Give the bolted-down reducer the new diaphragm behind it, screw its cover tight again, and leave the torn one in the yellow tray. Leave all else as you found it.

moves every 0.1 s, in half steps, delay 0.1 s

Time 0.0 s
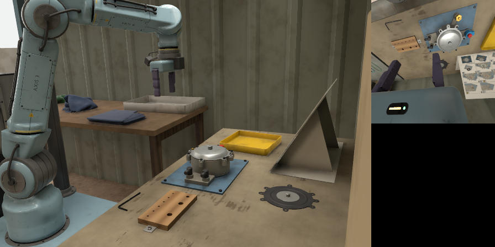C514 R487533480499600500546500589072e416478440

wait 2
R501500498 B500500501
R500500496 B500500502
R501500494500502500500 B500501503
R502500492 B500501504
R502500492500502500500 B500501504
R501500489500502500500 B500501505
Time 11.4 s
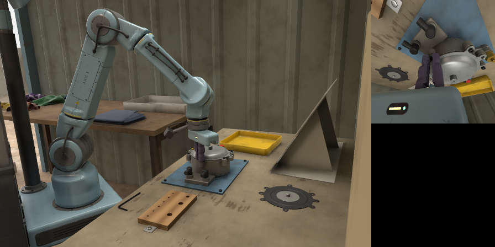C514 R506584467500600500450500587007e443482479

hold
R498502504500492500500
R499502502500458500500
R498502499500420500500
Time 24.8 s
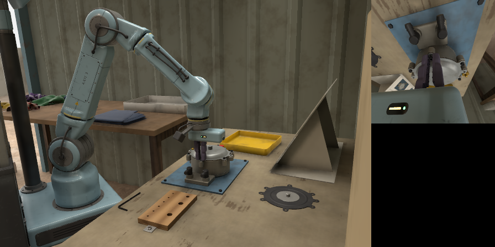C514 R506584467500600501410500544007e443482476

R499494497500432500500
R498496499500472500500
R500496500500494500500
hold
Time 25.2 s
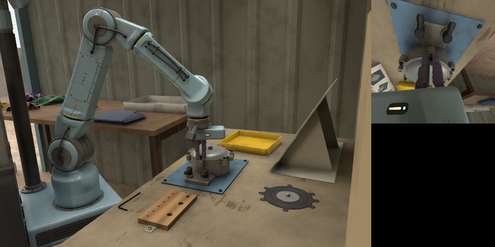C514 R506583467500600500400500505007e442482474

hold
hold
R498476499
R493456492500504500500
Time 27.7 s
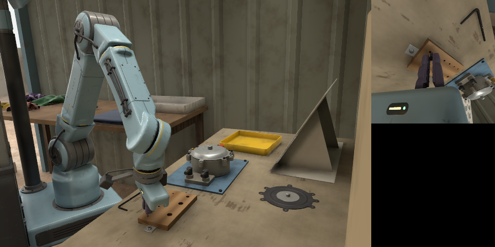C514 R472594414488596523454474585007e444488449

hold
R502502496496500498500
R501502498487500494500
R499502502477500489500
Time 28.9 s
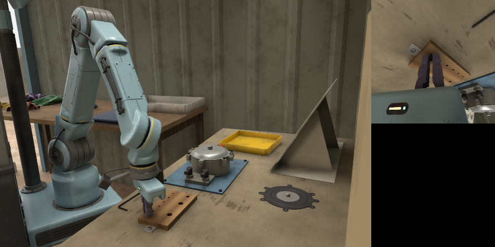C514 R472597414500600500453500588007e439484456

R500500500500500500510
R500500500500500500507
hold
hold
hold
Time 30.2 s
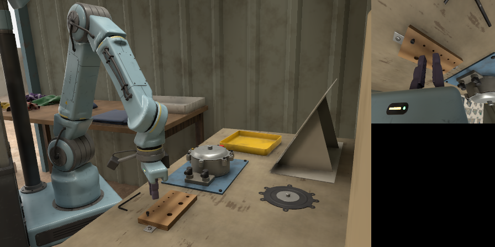C514 R476589427500600500470500595014e434480466

R541474616500550500500
R541474616500550500500
R542476614503550499500
R543476617503550499500
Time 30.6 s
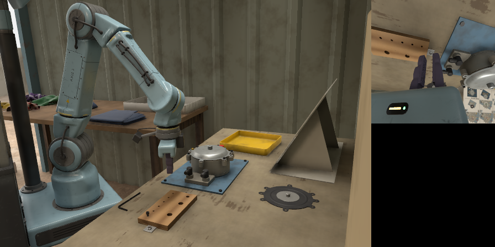C514 R486584452500600499506501600014e430478477

R542476614500548500500
R540480609500546500500
R529498581502536501500
R517520548502522501500
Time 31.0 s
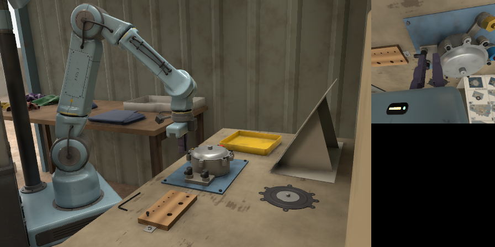C514 R495579477500600499541501591014e431478484

R508522520501510498500
hold
hold
hold
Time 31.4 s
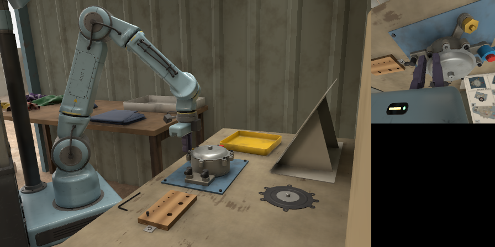C514 R498582484500600500551500586014e434479487

R499510497
R497518496499500502486
R499514497
hold
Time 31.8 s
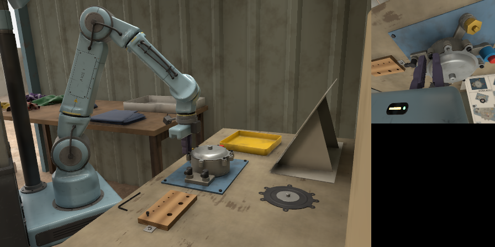C514 R497584483500600500550500586014e435480487

R500500500
hold
hold
R501500503503492499500
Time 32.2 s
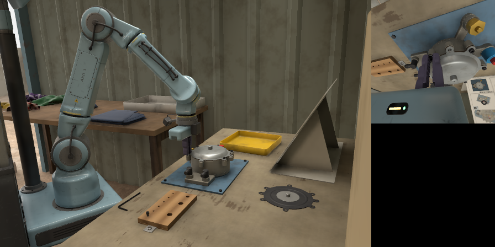C514 R497584483499600499550501586007e436480487

R499500502503456499500
R498500499500418500500
R496500498500402500500
R496500498500398500500
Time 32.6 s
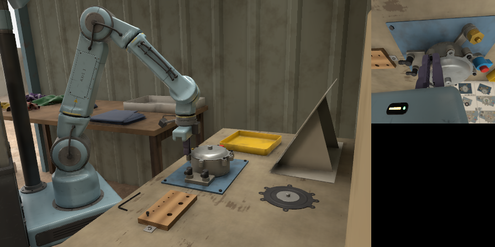C514 R497584482499600500521500598007e435480486

R496500498500398500500
R498500499500412500510
R499500502500474500505
R500500504500538500500
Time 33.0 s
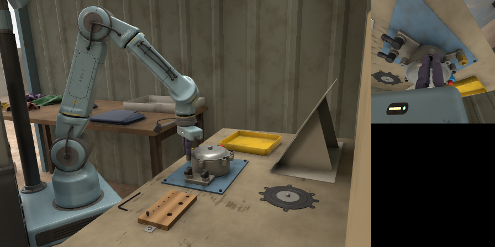C514 R496584482499600500450500587008e435479483

R508500506500570500500
R516500503500572500500
R514500494500546500500
R506500487
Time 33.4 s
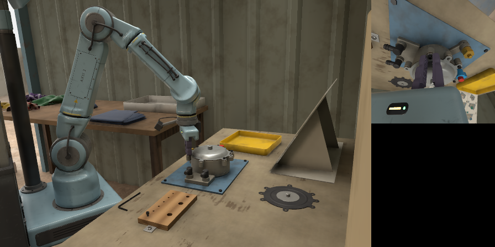C514 R498584483499600500488500599012e436480485

R489500486
R478500491
R479500507
R496500527
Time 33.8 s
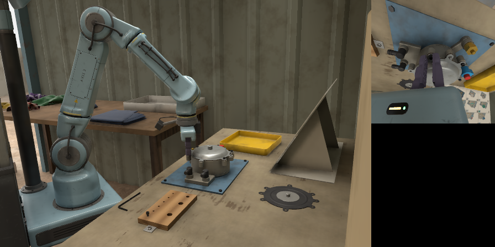C514 R496584482500600501495499600012e434479485

R515500528
R525498512
R519500494
R504500478
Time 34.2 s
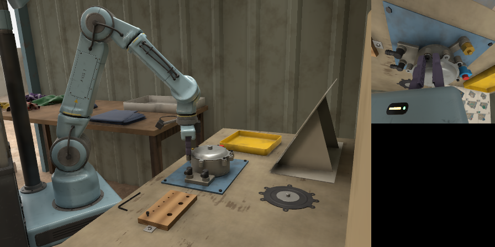C514 R498584484499600499496501600015e436480486

R486500478
R474500490
R478498509
R493498528
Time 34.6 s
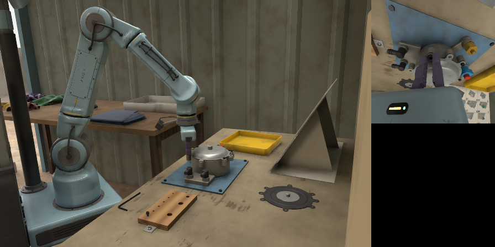C514 R497584482500600500495500600012e435479485

R515500528
R527500513
R521500494
R505500476
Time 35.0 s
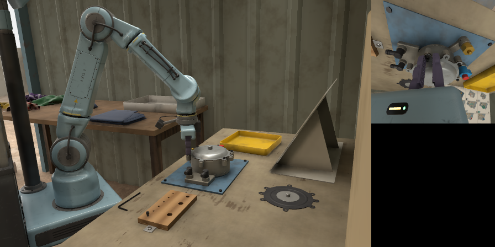C514 R499584484499600499495501600014e437480486

R485500477
R474500490
R478500509
R495500529
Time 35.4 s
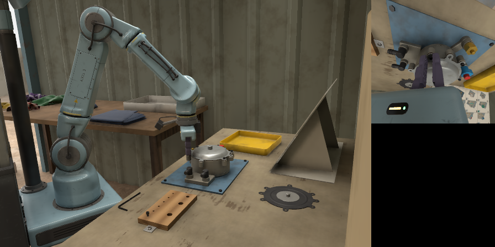C514 R496584482500600500495500600012e434479485

R515500528
R527500513
R519500494
R505500476
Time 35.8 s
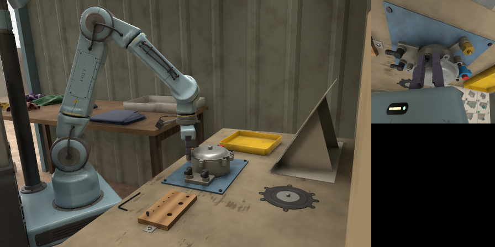C514 R498584484499600499496501600015e436480486

R486498478
R476500490
R479500507
R496500527
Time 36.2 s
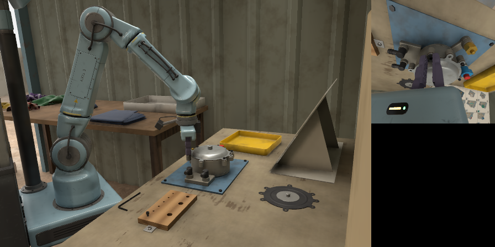C514 R496584482500600500494500600012e435479485

R515500529
R526500515500500500500
R518500500
R504500491
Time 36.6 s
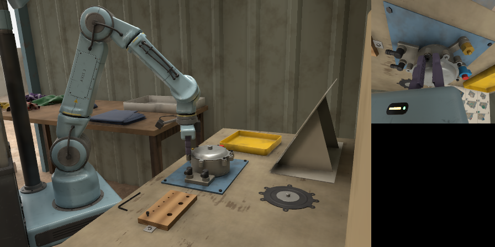C514 R498584484499600499496501600015e436480486

R497500492
hold
hold
hold
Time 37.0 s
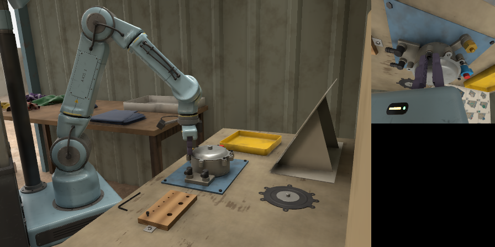C514 R499584483499600500495500600012e437480485

R502500492
R501500485
R488500488
R476500490
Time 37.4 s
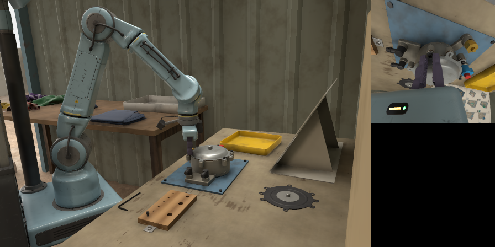C514 R499584483500600500495500600012e437480485

R479500507
R496500527
R515500528
R527500513
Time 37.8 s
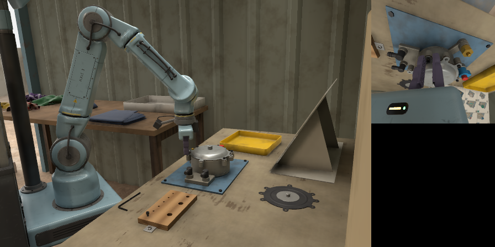C514 R496584485500600500496500600017e434479485

R519500494
R504500478
R486500478
R476500490
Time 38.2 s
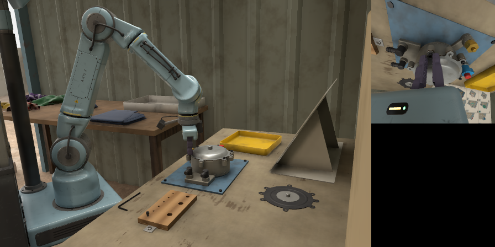C514 R499584483500600500495500600012e437480485

R478500509
R493500528
R515500528
R527500513
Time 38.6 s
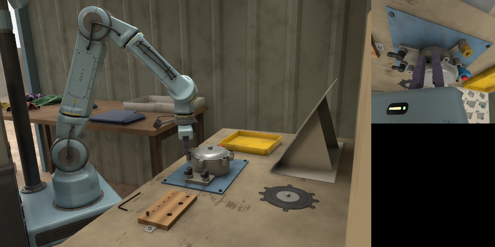C514 R496584485500600500496500600017e434479485

R521500494
R505500476
R486500478
R474500490
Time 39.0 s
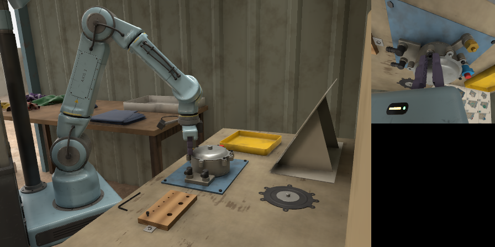C514 R499584483500600500495500600012e437480485

R478500509
R495500529
R515500528
R527500513
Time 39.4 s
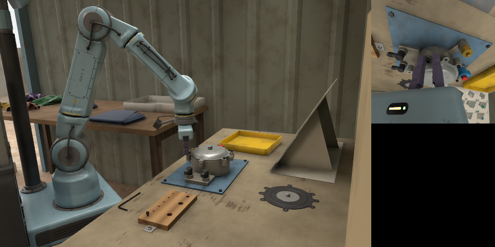C514 R496584485500600500496500600017e434479485

R521500493
R505500476
R486500478
R474500490
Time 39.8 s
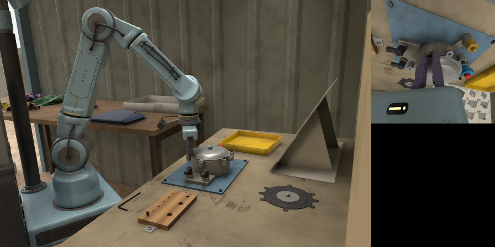C514 R499584483500600500495500600012e437480485

R478500509
R495500529
R515500528
R527500513
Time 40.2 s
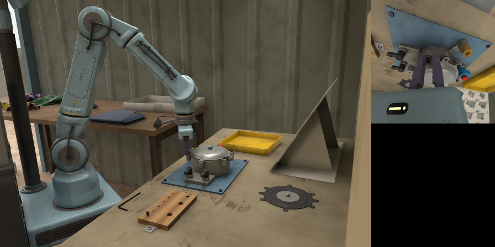C514 R496584485500600500496500600017e434479485

R521500493
R504500478
R494500481
R489500495501500498488
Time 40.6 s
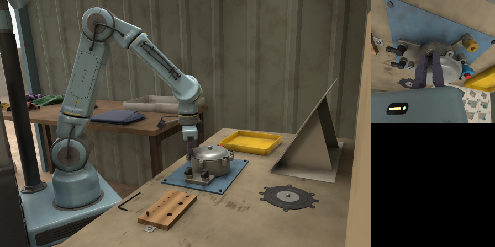C514 R499584483500600500495500600012e437480485

R490500497500500500500
R493500501
hold
R497500501500494500500
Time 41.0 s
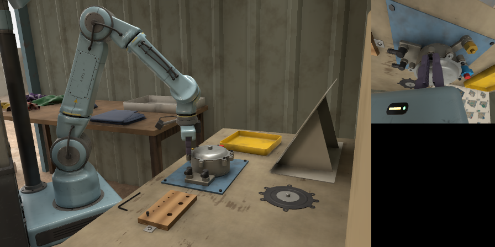C514 R498584482500600500495500600007e435480485

R496498500500456500500
R496494500499420502500
R496492500499438502500
R497490501500476500500
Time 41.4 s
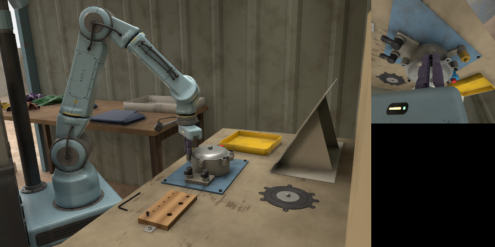C514 R497584482500600500457500590007e435479483

hold
hold
R497496501500500500510
R497500501500500500505
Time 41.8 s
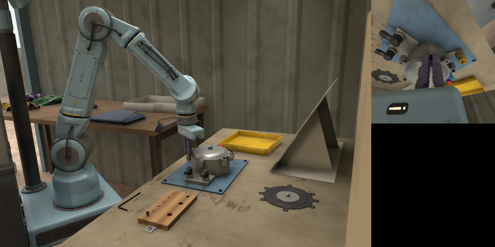C514 R497584482500600500455500589007e435479483

hold
R501502503500508500500
R505502503500546500500
R512502503500580500500
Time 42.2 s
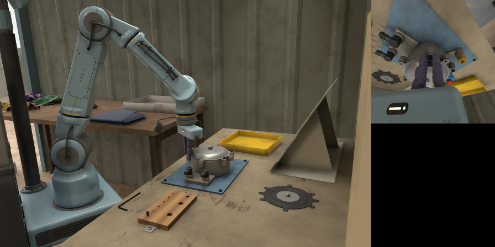C514 R497584483500600500461500592012e435479483

R510500503500560500500
R504500500500522500500
hold
R500500500
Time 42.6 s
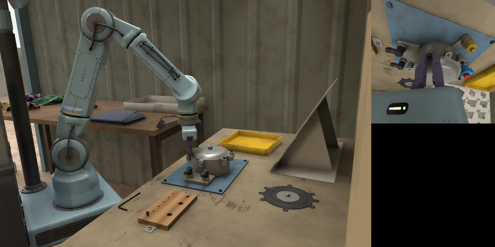C514 R499584483500600500495500600012e436480485

hold
R501500494
R501502485
R489502486
R477502489
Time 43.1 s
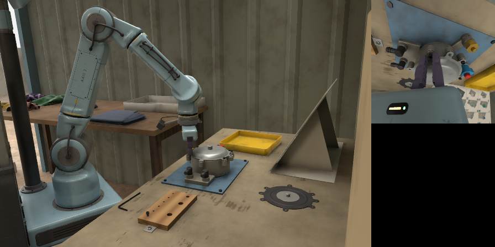C514 R499584483500600500495500600012e437480485

R478502505
R492502525
R515500529
R526500515
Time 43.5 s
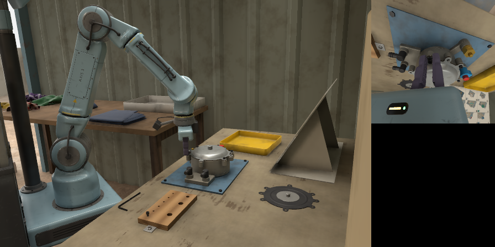C514 R496584484500600500496500600015e434479485

R523500494
R507500477
R485500475
R475500488
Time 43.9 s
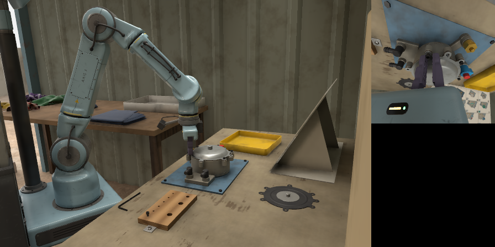C514 R499584482500600500495500600012e436480485

R479500507
R496500527
R515500529
R527500513
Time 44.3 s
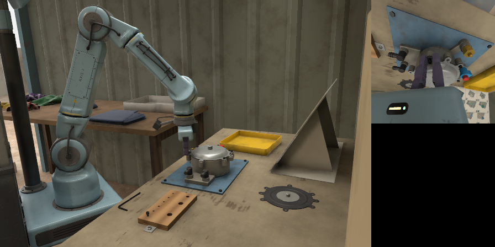C514 R496584485500600500496500600017e435480486

R519500494
R504500478
R485500475
R475500488
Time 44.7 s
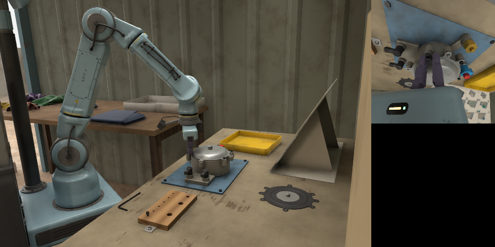C514 R499584483500600500495500600012e437480485

R480500508
R496500527
R513500528
R526500515
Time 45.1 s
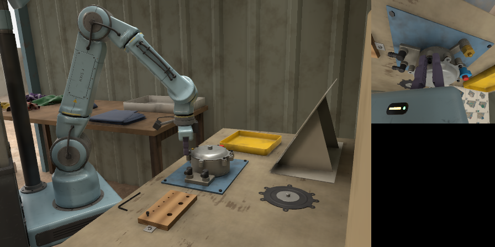C514 R496584484500600500495500600015e434479485

R521500494
R505500476
R485500475
R475502488
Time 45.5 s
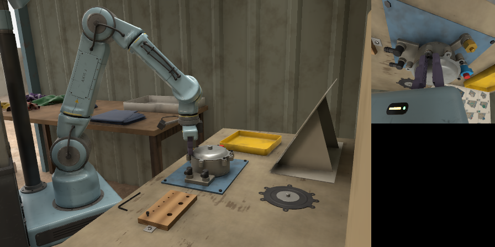C514 R499584482500600500495500600012e437480485

R480502508
R496500527
R515500529
R526500515
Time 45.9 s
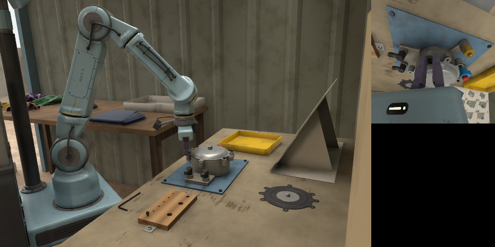C514 R496584484500600500495500600015e434479485

R521500494
R505500476
R493500479
R488502492500500500488
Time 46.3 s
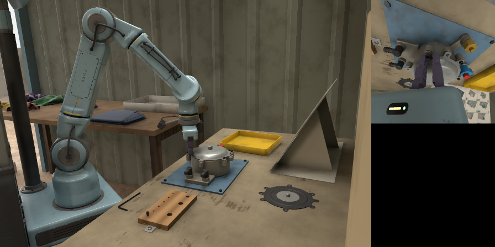C514 R499584483500600500495500600012e437480485

R490500497
R497498501
R499498502
R499500502500496500500
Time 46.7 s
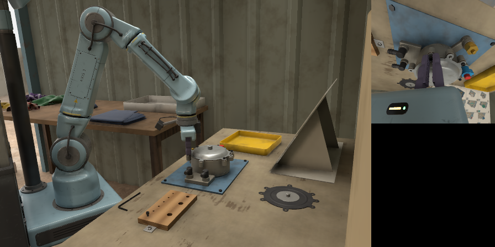C514 R497584482500600500495500600007e436480485

R498500499500460500500
R496498498499422502500
R498494499500436500500
hold
